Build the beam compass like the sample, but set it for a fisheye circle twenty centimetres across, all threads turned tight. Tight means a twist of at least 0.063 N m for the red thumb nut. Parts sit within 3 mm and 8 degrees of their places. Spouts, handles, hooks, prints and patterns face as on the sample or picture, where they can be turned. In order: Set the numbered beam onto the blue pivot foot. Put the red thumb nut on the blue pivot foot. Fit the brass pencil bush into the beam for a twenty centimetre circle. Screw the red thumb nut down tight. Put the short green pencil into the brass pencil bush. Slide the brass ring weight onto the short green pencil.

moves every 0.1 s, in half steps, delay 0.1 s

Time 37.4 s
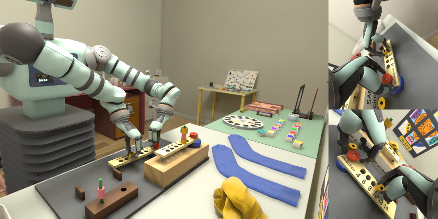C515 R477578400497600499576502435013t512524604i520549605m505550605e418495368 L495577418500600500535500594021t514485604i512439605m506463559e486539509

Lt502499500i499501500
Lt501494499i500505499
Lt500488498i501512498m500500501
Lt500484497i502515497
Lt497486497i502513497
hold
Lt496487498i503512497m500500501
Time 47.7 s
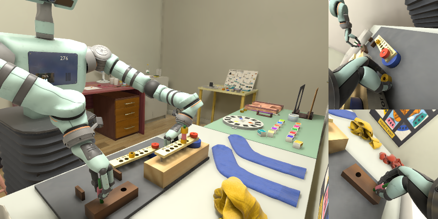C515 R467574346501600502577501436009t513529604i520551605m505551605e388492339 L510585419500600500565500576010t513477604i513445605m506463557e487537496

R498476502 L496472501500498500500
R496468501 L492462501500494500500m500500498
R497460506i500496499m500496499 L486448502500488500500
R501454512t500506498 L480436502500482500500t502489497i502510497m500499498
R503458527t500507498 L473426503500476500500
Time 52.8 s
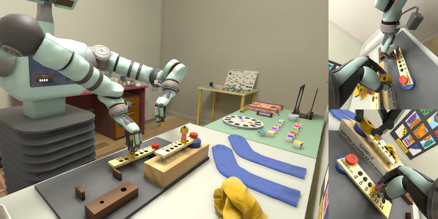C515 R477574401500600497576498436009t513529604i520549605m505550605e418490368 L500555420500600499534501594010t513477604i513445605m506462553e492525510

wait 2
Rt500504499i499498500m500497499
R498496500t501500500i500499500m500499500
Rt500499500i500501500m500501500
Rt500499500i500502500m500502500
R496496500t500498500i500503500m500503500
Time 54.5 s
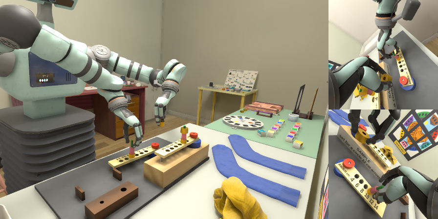C515 R476565401500600497576498436029t513518604i520561605m505560605e416484366 L498555419500600499535501594010t513477604i513445605m506462553e492526509

R467466476t500486500i500513500m500514500 L443496453
R450474462502500500500t500487500i500513500m500513500 L429496443
R434482449 L425500438
R427486443502500500500 L436504446500500500500
R425490440502500500500i500501500 L450508462t502490498i501510497
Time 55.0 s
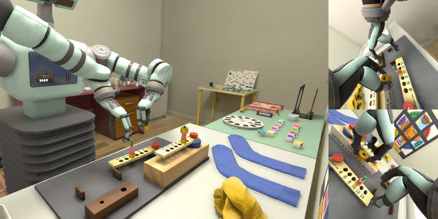C515 R464558391500600498577499436058t513504604i520575605m505575605e404477354 L482556405500600500535500594010t514477604i513445605m506462553e491527496

R432492447 L468514478
R443492459502500502500 L485514490
R459494471 L494512499
R476496483 L498508502
R489496493
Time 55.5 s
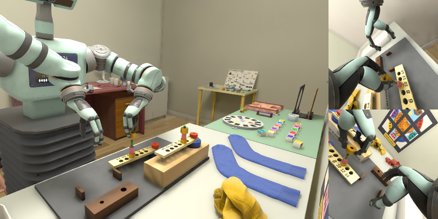C515 R449557379500600500577500436060t513503604i520576605m505576605e390474344 L476560400500600500534500594011t515477605i513445605m506462553e490530493

hold
R498498502
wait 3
Lt499490497
L500496504
hold
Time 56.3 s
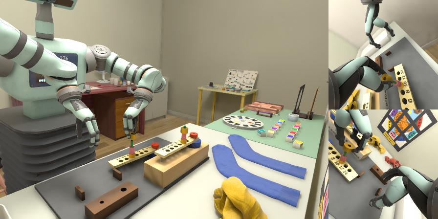C515 R448557378500600500577500436060t513503604i520576605m505576605e390474344 L477560400499600500534501594011t514477604i513445605m506462553e490530493

hold
hold
hold
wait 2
L496500501500500498500
L494502503497500496500e494514501
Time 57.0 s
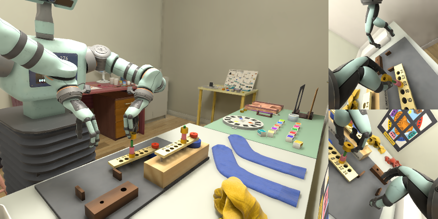C515 R448557378500600500577500436060t513503604i520576605m505576605e390474344 L477561401500600500534500594011t513477604i513445605m506462553e490530493

L492504503495500493500
L494506503
L498508502
L498508500
L498508500
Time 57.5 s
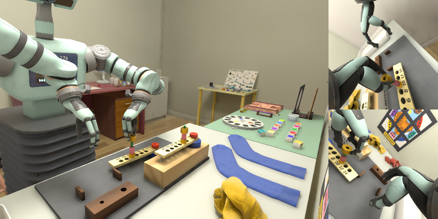C515 R448557378500600500577500436060t513503604i520576605m505576605e390474344 L476563401503600497534501594011t513477604i513445605m506462553e489533494

L498508502
L498506502
L500506502
L500508502
L498508502
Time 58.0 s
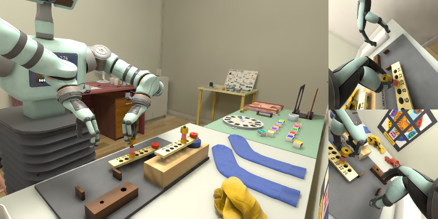C515 R448557378500600500577500436060t513503604i520576605m505576605e390474344 L476566401503600498534501594011t513477604i513445605m506462553e488535495

L498506502
L498506500
L498506500t502490497
hold
hold
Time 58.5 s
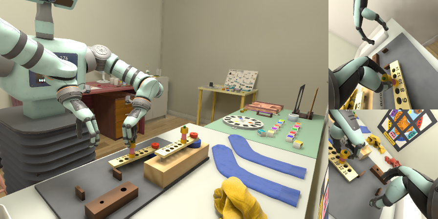C515 R448557378500600500577500436060t513503604i520576605m505576605e390474344 L476569401503600498534501594011t514477604i513445605m506462553e487536495

hold
L498496502
hold
hold
Lt500494499i501506499
L498494502t500499500i500501500
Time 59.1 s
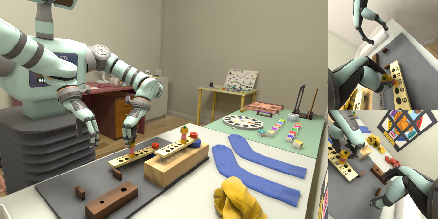C515 R448557378500600500577500436060t513503604i520576605m505576605e390474344 L476568401503600498534501594011t514477604i513445605m506462553e487536495

Lt500501500i500499500
Lt500501500i500499500
Lt500502500i500498500
Lt500503500i500497500
Lt500506500i500494500m500501503
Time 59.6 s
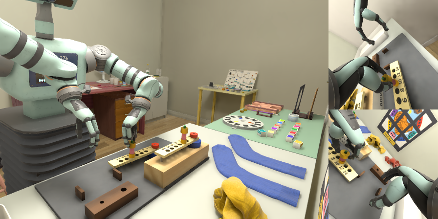C515 R448557378500600500577500436060t513503604i520576605m505576605e390474344 L476568401503600497534501594014t514479604i513443605m506462553e487536495

Lt499505500i500494500m500501506
L500494500t499504500m500501506
L500488500m499500505
L498478502i500499500m499500504
L498470504
